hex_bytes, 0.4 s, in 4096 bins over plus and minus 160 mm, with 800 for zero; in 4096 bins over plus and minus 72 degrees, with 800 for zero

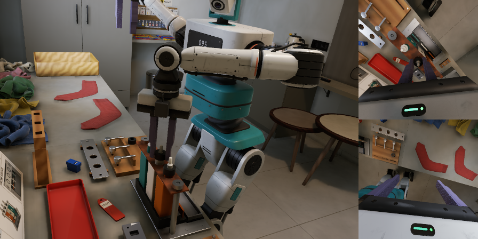R -200 168 1260, 0 100 0, -54 0 84, 128. L -8 405 695, 0 100 -1, 99 0 -17, 30. Base. Camera 1362, 4 40 92, 99 -10 0

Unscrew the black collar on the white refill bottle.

8008008008008008000007F77FE7FE7FF7FD291FDA800800800
